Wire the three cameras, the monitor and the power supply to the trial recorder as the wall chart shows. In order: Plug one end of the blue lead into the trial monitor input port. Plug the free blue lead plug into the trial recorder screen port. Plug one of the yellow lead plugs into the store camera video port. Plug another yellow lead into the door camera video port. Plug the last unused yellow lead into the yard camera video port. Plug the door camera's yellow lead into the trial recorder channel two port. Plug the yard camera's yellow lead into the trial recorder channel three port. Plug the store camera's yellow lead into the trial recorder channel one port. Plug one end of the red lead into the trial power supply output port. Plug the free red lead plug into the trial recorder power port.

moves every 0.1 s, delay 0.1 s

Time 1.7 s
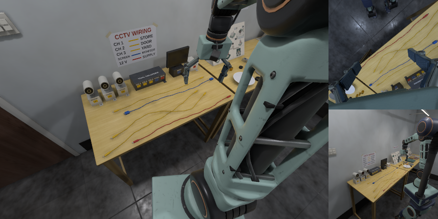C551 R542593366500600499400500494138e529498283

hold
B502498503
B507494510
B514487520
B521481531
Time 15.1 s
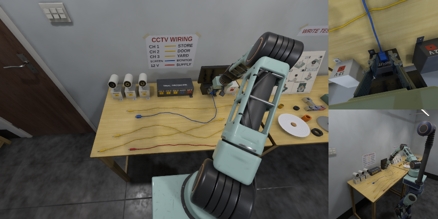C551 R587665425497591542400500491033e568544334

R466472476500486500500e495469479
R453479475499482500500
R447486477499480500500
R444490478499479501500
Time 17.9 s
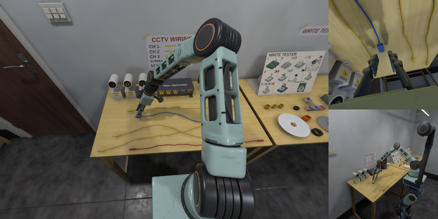C551 R460666382458591496508500400033e533540341

R499513502500501500500
R499518502
R499519502500501500500
R500516502
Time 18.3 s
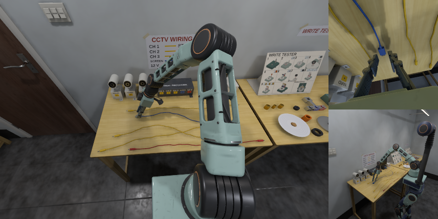C551 R460672383458591497508500400033e532543343

R501513501
R501509500
R500505500
hold
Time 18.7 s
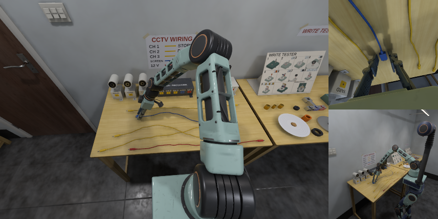C551 R460677383458591497507500400033e532547346

hold
R500502500500500500490
R500502500500500500490
R500502500500500500490
R500502500500500500475
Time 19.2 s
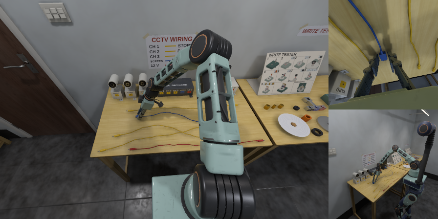C551 R460677383458591497507500400024e532548346

hold
hold
hold
hold
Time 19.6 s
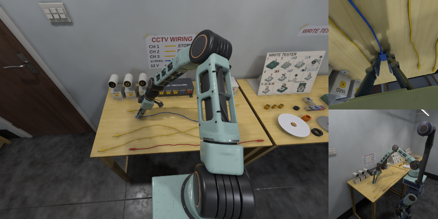C551 R460677383458591497507500400020e532548346

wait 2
R500493500500502500500
R501482500500506500500
R505465501500512500500
R510452501500517500500
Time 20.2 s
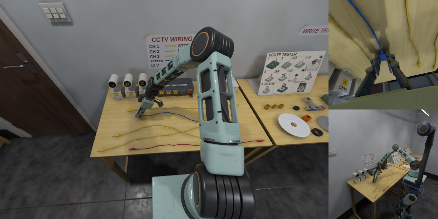C551 R460673383458591499503500400020e532544344

R517446503500521500500
R525446505499523500500
R535453509499524500500
R544463512499524500500
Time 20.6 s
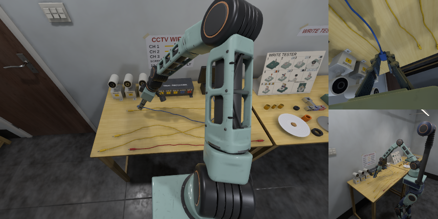C551 R468651384459591512472500404020e534523329

R552475516499524500500
R557486518500524500500
R559498520500525500500
R559508521500525500500
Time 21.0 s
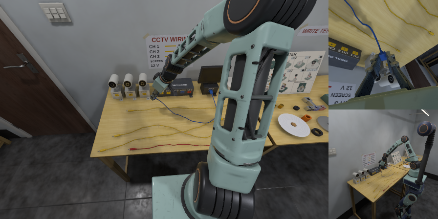C551 R489639391466590526439500421020e539513316

R557516523500525500500
R554522524500525499500
R550529526500525499500
R545534527500525499500
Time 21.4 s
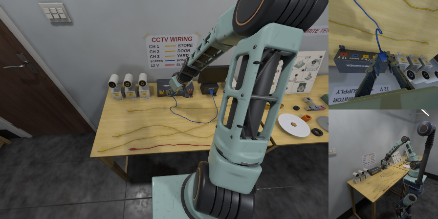C551 R514645400478590536414499449020e542515318

R537537527501524499500
R529538527501522499500
R518533523500516499500
R509525518500510499500
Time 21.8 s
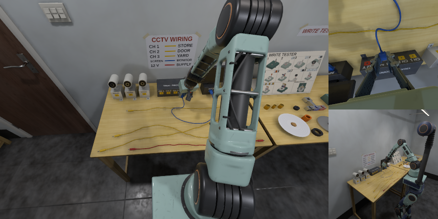C551 R532660412492591542401499483020e539526331

R503516511501506499500
R500509506
R499504502
hold
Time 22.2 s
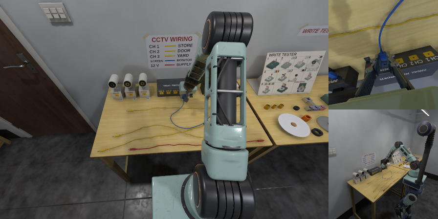C551 R534668417498590543400500494020e535533337

hold
hold
R501499505
R501498510500501500500
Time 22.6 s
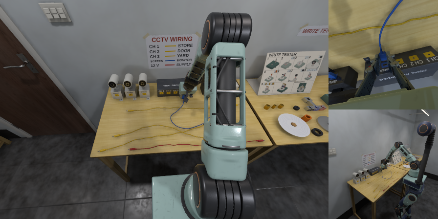C551 R534668418497590543400500493020e534533337

R501499511
R500500510
R501500508
R500500508
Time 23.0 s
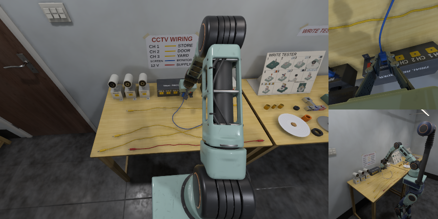C551 R535668422498590543400500494020e533535338

R499500507
R499499507
hold
hold
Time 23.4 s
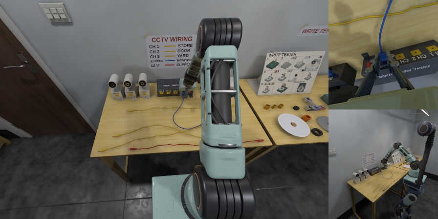C551 R535668424498591541400500494020e532536340

R499499508
R499499511
R499499513
R499499514
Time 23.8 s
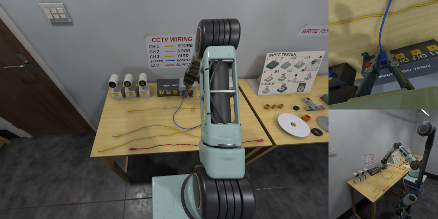C551 R535668425498591541400500494020e531537340

R499500515
hold
hold
R499500506
R499500502
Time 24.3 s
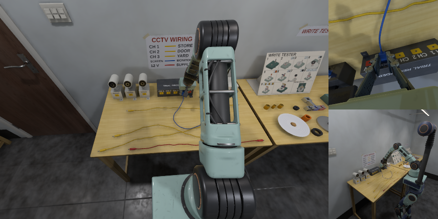C551 R535668426498591541400500494020e531538341

R500500500
R500500499
hold
hold
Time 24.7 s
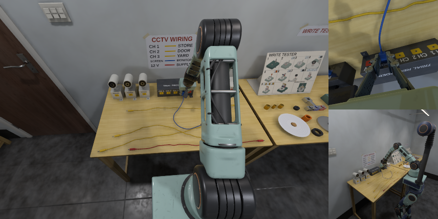C551 R535668425498590543400500494020e532537340

R500500499500500501513
hold
hold
hold
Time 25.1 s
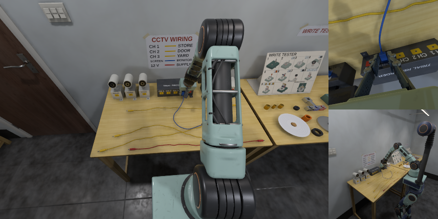C551 R535668425497590543400500494032e533537340

hold
hold
R500494497500500500491
R498486493500498500500
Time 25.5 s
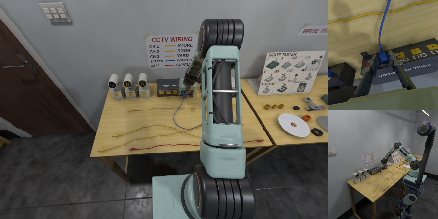C551 R535668425497590543400500494033e533537340

R490475486500493500500
R481469480500487499500
R467471477500480499500
R453478477499475500500
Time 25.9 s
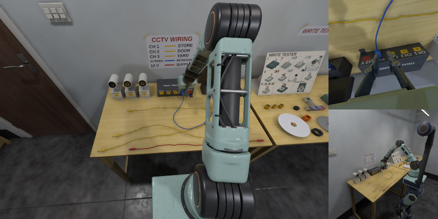C551 R529657418492590542402500480024e535528333

R446486479499473500500
R443491481500472500500e501495496
R439496481500471501500
R438499483499472501500
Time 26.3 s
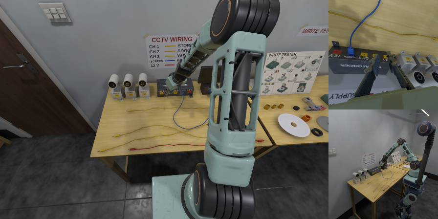C551 R505651409476590535418501442024e536523328

R439502484499472500500
R438504484500472500500
R439507485500472501500
R440510486500472501500
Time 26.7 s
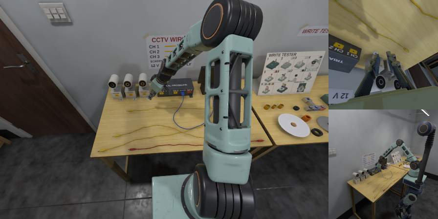C551 R478652402464591521450500414024e533526331

R441514487500473500500
R444518488500474500500
R453522490500477501500
R464523492500480501500
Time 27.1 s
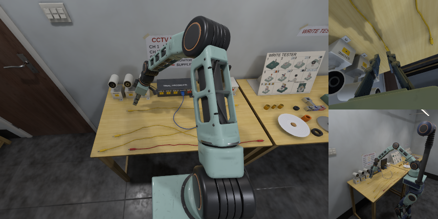C551 R453659397459591504489500401024e525538340

R479518496500487501500
R490512498500493501500
hold
R500502500
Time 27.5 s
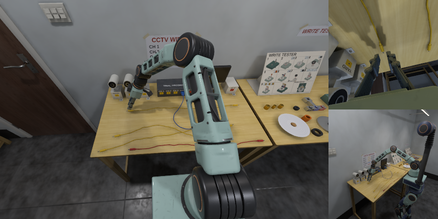C551 R444666395458591496507499400024e520549346

R501500501501500500500
hold
R500501500
R499509500
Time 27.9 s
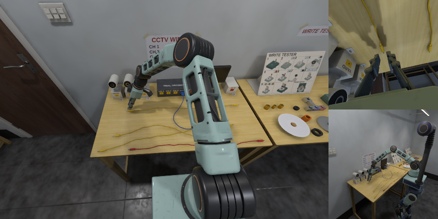C551 R444667395458591497507500400024e520549346

R499518500
R499522501
R499520501
R500514500
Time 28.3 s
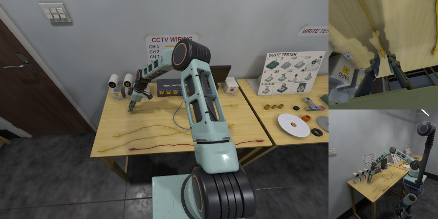C551 R444674395458591497507500400024e519554348

R500509500
hold
hold
R500502500500500500476
hold
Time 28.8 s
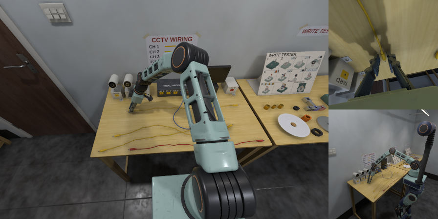C551 R444677396458591497507500400024e519557349

hold
hold
hold
hold
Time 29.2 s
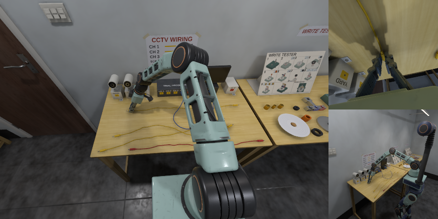C551 R444677395458590497507500400011e519557349

hold
hold
R500496500500503500500
R501491500500507500500
R502485500500513500500
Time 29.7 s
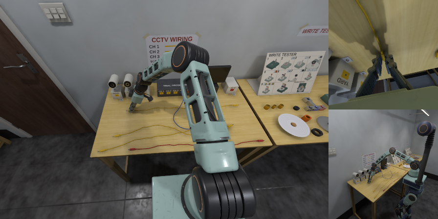C551 R444676395457590498504500400010e519556348

R503481500500518500500
R506480501500523500500
R509480503500526500500
R512483505499527499500
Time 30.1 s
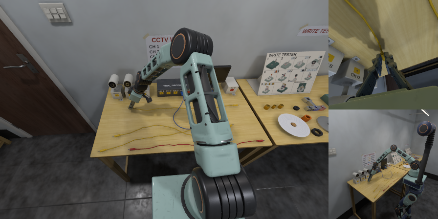C551 R446668396459590511474500403010e517545343

R513488506499526499500
R514492508500526500500
R516495509500527500500
R517498510500527500500
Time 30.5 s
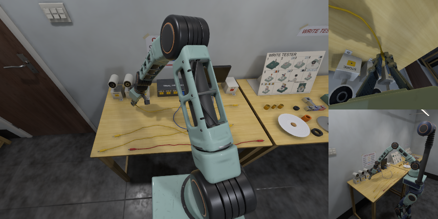C551 R452663399466590526438500422010e510534335

R516501512500526499500
R515504512500526499500
R513505513500526499500
R512507514500527499500
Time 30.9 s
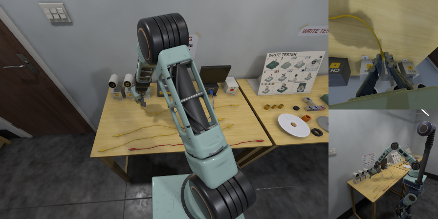C551 R459664404480591537412500453010e498532328

R511508514500526500500
R508509515501522500500
R506509515501517499500
R503506512500510499500
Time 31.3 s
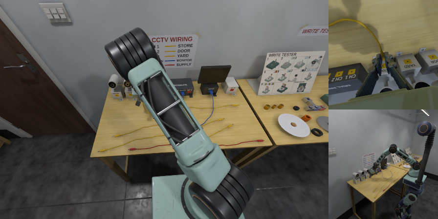C551 R464668411495591542401500489010e478541322

R501504507500504500500
R501502503
hold
hold
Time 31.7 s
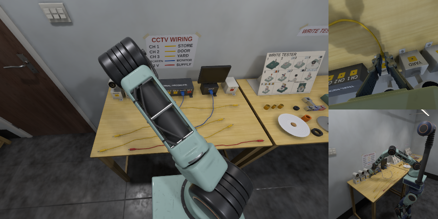C551 R464669413497591542400500493010e477543322

R500500500
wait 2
R502500504500501500500
R503499508500502500500
R502499509
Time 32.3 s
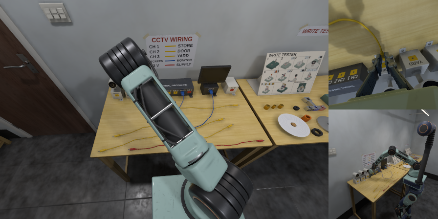C551 R465669414497591542400500494010e477543323

R500499508
R500500507
R500500507
R500500507e498505501
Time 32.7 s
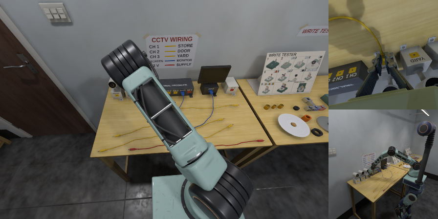C551 R465668418498591542400500494010e477545324

R500500505
R500499504
hold
hold
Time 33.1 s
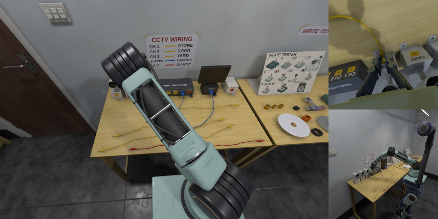C551 R465668419498591542400500494010e476547325

hold
R500499504
R500499506
R500500507
R500500509
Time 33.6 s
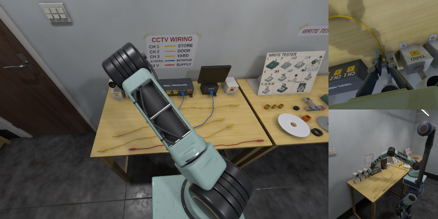C551 R465668420498591542400500494010e476547325

R499500510
R499499511
R500499509
hold
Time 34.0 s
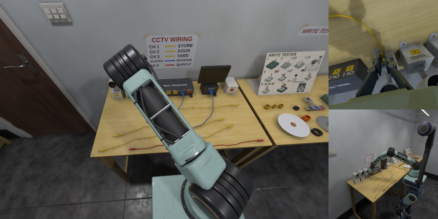C551 R465668422498591541400500494010e476549326

hold
R500500505
R500500501
R500500500
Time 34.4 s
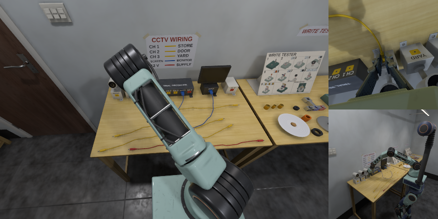C551 R465668422498591541400500494010e477548326

R500500499
hold
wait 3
R500500498
hold
